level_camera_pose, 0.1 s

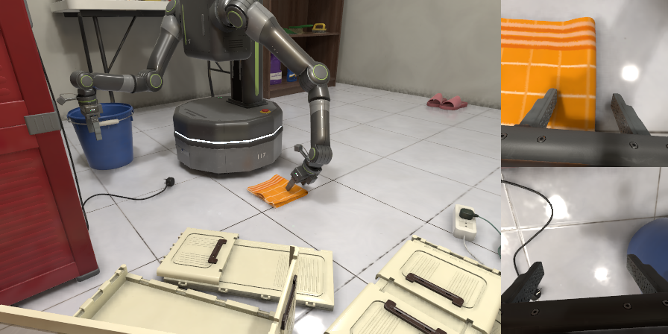R -631 404 1206, 0 100 0, -61 0 79, 110. L 178 608 1128, -32 83 46, 82 0 57, 72. Camera 634, 0 42 91, 100 1 0
R342601551500600500439500579110 L544652532468583546582500557072

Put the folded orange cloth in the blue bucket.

L544653532469583546582500557072
